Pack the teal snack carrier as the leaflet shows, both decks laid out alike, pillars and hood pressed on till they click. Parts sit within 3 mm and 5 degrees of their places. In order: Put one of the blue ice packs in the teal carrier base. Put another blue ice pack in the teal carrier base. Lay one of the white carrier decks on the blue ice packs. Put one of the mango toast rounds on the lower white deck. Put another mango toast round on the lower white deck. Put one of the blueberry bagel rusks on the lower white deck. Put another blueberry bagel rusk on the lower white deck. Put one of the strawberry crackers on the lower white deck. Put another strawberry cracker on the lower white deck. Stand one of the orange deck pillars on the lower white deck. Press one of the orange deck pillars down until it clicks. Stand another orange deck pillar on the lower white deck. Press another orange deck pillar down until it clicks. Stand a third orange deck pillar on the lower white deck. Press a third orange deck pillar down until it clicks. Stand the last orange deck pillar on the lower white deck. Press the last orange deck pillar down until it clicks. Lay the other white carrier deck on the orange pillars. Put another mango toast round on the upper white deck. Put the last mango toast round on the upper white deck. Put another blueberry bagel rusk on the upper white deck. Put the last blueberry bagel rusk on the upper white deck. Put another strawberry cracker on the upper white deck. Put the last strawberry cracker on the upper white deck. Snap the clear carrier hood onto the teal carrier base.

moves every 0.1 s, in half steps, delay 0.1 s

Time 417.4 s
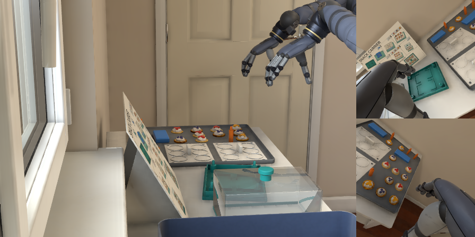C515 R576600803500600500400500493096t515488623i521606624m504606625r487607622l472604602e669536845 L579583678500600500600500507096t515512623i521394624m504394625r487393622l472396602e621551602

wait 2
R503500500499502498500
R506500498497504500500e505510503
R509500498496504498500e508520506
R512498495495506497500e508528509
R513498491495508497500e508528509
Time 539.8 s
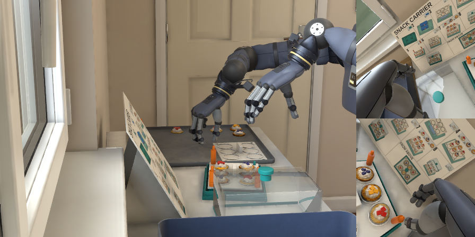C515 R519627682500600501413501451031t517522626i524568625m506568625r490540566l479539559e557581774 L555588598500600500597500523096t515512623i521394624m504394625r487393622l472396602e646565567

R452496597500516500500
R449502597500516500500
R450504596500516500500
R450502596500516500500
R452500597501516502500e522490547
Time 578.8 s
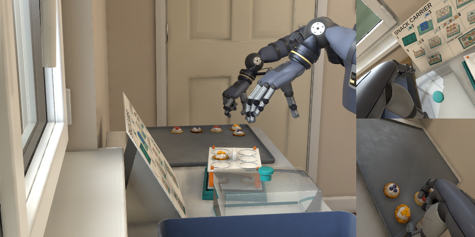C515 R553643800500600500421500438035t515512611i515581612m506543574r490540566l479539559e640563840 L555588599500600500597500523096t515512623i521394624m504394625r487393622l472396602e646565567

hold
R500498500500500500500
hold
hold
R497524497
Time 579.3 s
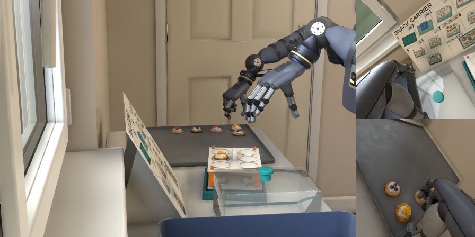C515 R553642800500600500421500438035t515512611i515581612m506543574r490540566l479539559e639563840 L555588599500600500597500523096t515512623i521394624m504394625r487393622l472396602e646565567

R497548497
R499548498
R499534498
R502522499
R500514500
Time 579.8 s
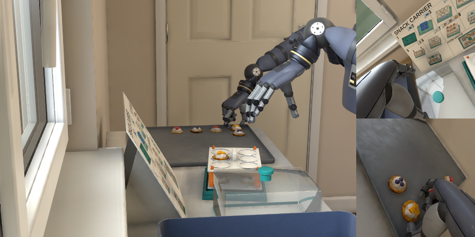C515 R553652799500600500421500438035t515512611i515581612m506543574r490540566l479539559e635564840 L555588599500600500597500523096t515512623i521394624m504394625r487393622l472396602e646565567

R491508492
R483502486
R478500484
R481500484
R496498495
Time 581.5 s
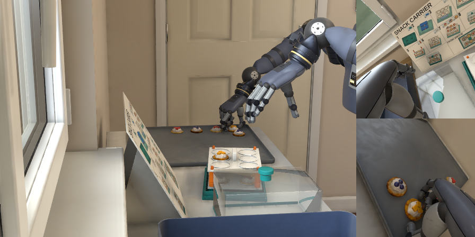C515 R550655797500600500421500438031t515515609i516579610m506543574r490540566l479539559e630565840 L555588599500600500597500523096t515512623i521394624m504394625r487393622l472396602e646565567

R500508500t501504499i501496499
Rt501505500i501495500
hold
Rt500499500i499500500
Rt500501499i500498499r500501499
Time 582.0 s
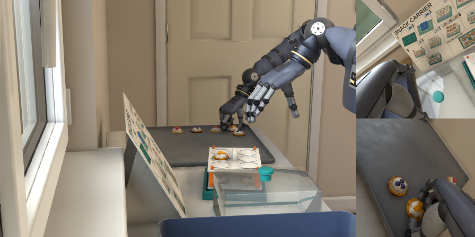C515 R550656797499600500421500438025t516519607i516574607m506543573r490540566l479539559e630566840 L555588599500600500597500523096t515512623i521394624m504394625r487393622l472396602e646565567

R501498502t500503499i500496499m500500497r500500497l500500497
R501490502l501500497
R500470500t500504499m500500497r500500497e517502501
R500450497500498500500m500500497r500500497l501501497
R499428490500490500500m500500497r500500497
R500414479500480500500m500500497r500500497l500500498
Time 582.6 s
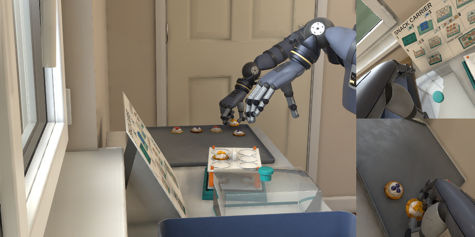C515 R550645796500600500423500436023t516520606i516573608m506543568r490540561l479540555e634565840 L555588599500600500597500523096t515512623i521394624m504394625r487393622l472396602e646565567

R498418449500476500500m500500497r500501497l500501498
R497434423499474498500i501495499m500501498
R496456403499472498500
R497476392500472500500
R497490389500472500500t500504499m500501499r499501499l500501499
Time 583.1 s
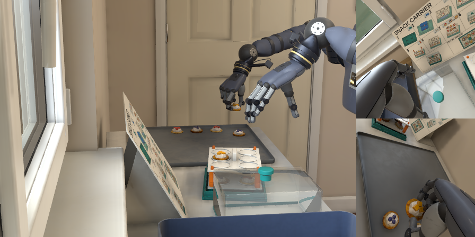C515 R550630775500600500442500419023t516520606i517573608m506544565r490541559l479541553e626567839 L555588599500600500597500523096t515512623i521394624m504394625r487393622l472396602e646565567

R497494389499472498500
R497494386499474498500
R497496386500474500500
R497496386498472501500e402518460
R497494389498472501500e404512453
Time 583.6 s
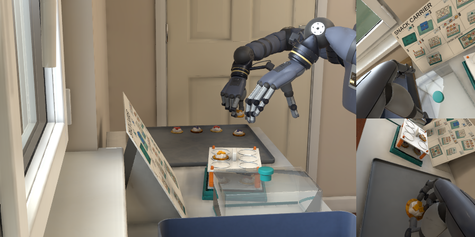C515 R549628744501600500465500406023t516520606i517573608m506545564r490541558l479542552e601573832 L555588599500600500597500523096t515512623i521394624m504394625r487393622l472396602e646565567

R497494389500474500500
R498496388500474500500
R497494386498472501500
R497494389498472501500
R497494389498474501500e423506411
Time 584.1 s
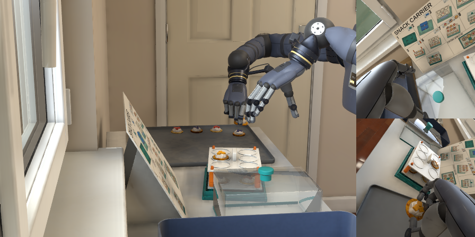C515 R549627716500600500488500401023t516520606i517573608m506545564r490541558l479542552e580576817 L555588599500600500597500523096t515512623i521394624m504394625r487393622l472396602e646565567

R498494388500474500500e428504401
R498496388500472500500e438506400
R498496388498472501500e447506395
R497494389498474501500
R497496389498474501500
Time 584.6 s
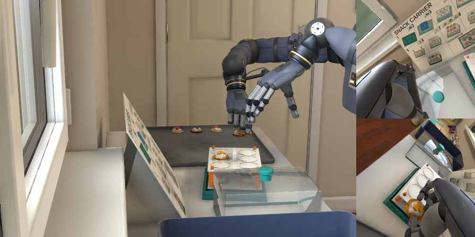C515 R549626685500600500514500401023t516520606i517573608m506545564r490541558l479542552e561578789 L555588599500600500597500523096t515512623i521394624m504394625r487393622l472396602e646565567

R497500389498472501500
R498506393500474500500
R499516416500478500500e493506403
R501524443498484501500
R501518473498492501500
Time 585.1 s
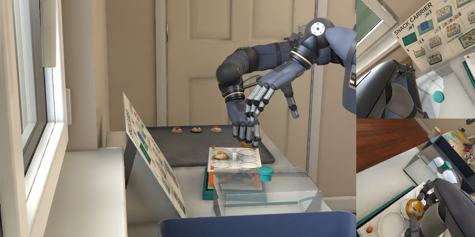C515 R548628658501600501537500407023t516520606i517573608m506545564r490541558l479542552e556580757 L555588598500600500597500523096t515512623i521394624m504394625r487393622l472396602e646565567

hold
R498500501
R498500501498500501500
hold
hold
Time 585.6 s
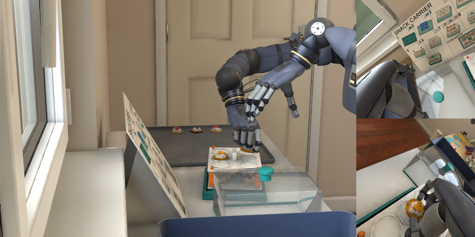C515 R548630656500600500539500408023t516520606i517573608m506545564r490541558l479542552e556582753 L555588599500600500597500523096t515512623i521394624m504394625r487393622l472396602e646565567

R501510502
R501522502
R501526502
R500520500t500503500i500496499
R500514500t500501500i500499500
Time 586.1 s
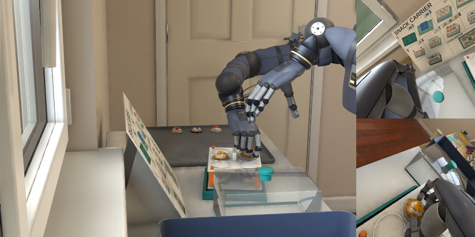C515 R548634656500600500539500408023t516520606i517573608m506545564r490541558l479542552e556584754 L555588599500600500597500523096t515512623i521394624m504394625r487393622l472396602e646565567

Rt500499500i500501500
Rt499498500i500502500
Rt499496500i500504500
Rt500495501i500505500m500500501
Rt500497500i499504500m500499503r500500502l500499502
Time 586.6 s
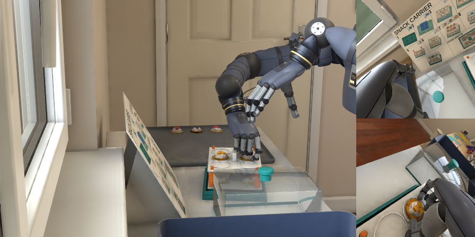C515 R548635656500600500539500408028t515517607i517576608m506545564r490541558l479542552e557585753 L555588599500600500597500523096t515512623i521394624m504394625r487393622l472396602e646565567

hold
Rm500499503
R500496500t499497504i499503504m500500504r500498503l500500502
R500474500m500500505r500498503l500500503
R501452504500504500500m500500505r500498503l500500502
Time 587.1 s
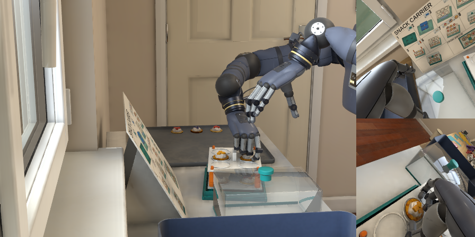C515 R548634656500600500539500408033t515514609i515581610m506544570r490540561l478541555e557585753 L555588599500600500597500523096t515512623i521394624m504394625r487393622l472396602e646565567

R495446528500518500500t500499501i500500501r500500502l500500502
R488454553500530500500r500500502e497466566
R485470571499536498500m500500501e502468585
R483486578499538498500r500500502l500500501
R483496581500536500500r500501501
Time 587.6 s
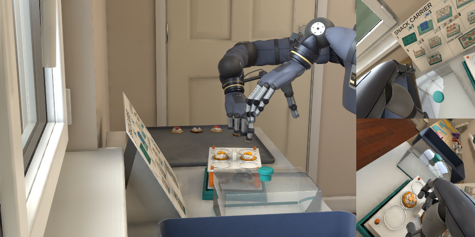C515 R545623670500600499513499401035t515512611i515581612m506544574r490539565l478541557e556576772 L555588599500600500597500523096t515512623i521394624m504394625r487393622l472396602e646565567

R483500581502536499500r500501501
R483502581502536499500r500501501l501498502
R483502581500536500500
R481502582500536500500l501499501
R480502581502536499500e533490566
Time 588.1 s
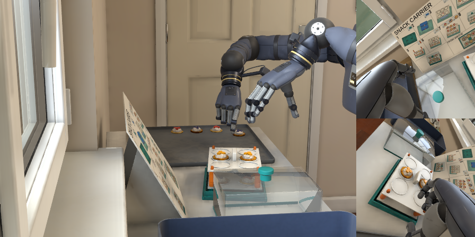C515 R540623691500600499482499402035t515512611i515581612m506544574r490540566l478539560e562575790 L555588599500600500597500523096t515512623i521394624m504394625r487393622l472396602e646565567

R481502579502536499500e535484562
R483502581500536500500
R483502581500536500500
R483502581500536500500
R483502581502536499500
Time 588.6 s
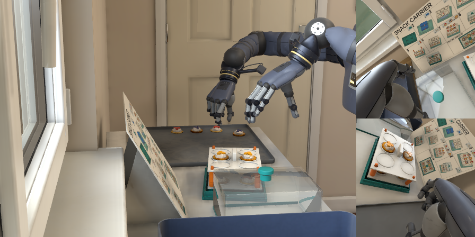C515 R535624713500600499449499414035t515512611i515581612m506544574r490540566l479539560e572573808 L555588599500600500597500523096t515512623i521394624m504394625r487393622l472396602e646565567

R483502581503536500500
R481502579501536502500
R480502581500536500500
R481504582500536500500
R483504581500538500500e542488533
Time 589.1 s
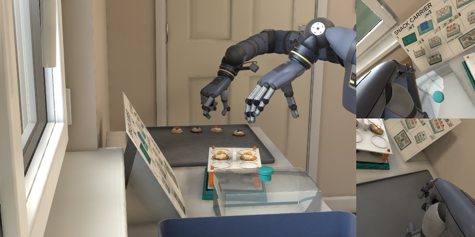C515 R529625737500600499421499439035t515512611i515581612m506544574r490540566l479539560e587573823 L555588599500600500597500523096t515512623i521394624m504394625r487393622l472396602e646565567

R483502581502538499500e540488528
R481500579502536499500
R481502579500536500500
R483502581501536502500
R481502582501536502500
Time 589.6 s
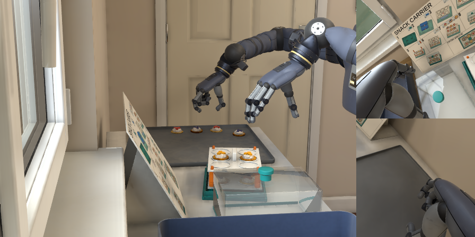C515 R524625757500600499405500467035t515512611i515581612m506544574r490540566l479539560e596571829 L555588599500600500597500523096t515512623i521394624m504394625r487393622l472396602e646565567

R481502579500536500500
R481504579502536499500
R483508581502536499500
R483516578500536500500
R483526575501538502500
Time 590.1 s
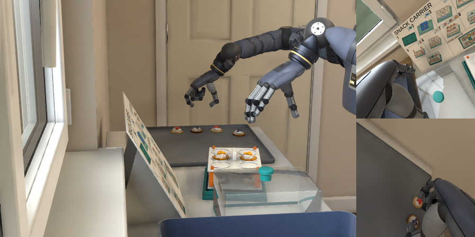C515 R518627782500600499400500505035t515512611i515581612m506544574r490540566l479539560e605571833 L555588599500600500597500523096t515512623i521394624m504394625r487393622l472396602e646565567

R487542564501538502500
R489556552500536500500
R492560531500530500500
R496554514502524499500
R498532504503514500500
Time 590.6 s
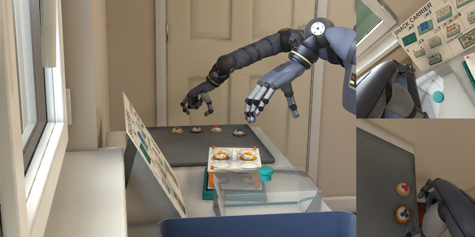C515 R516641794500600499406501535035t515512611i515581612m506544574r490540566l479539560e602574832 L555588599500600500597500523096t515512623i521394624m504394625r487393622l472396602e646565567

R500510500501506502500
hold
hold
R501524502e496498498
R501546502500498500500e490502495
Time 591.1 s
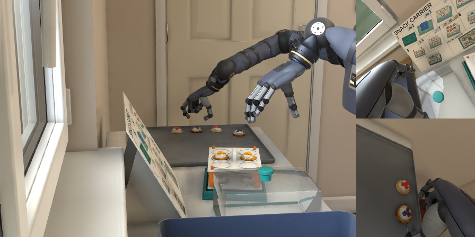C515 R516643794500600500407500538035t515512611i515581612m506544574r490540566l479539560e602574832 L555588599500600500597500523096t515512623i521394624m504394625r487393622l472396602e646565567

R500548500
R500538500
R502528499
R500520500t501504495i501496495
R500516500t501505495i501495495
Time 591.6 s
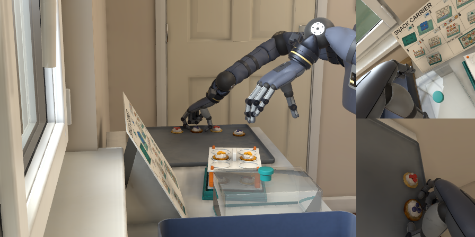C515 R516654794500600500407500537035t515512611i515581612m506544574r490540566l479539560e599576831 L555588599500600500597500523096t515512623i521394624m504394625r487393622l472396602e646565567

R500512500i501496497
Rt501505499i501496499
Rt501505500i501495500
Ri501495500
Rt500499500i499500500
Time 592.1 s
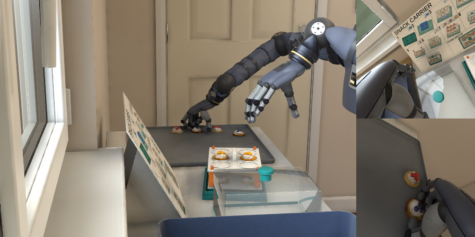C515 R516655794499600500407499537024t516519607i517574608m506544573r490540566l479539560e599576830 L555588599500600500597500523096t515512623i521394624m504394625r487393622l472396602e646565567

Rt500502499i500498499m500500499r500500499l500500499
R502498499t500503499i500497499m500500497r500500497l500500497
R502490499l501500497
R500470500t500504499i501496499m500500497r500500497
R500450500m500500497r500500497l501501498
R500430497500496500500m500500497l500500498
R501416489499494498500m500500497r500500497l500500498
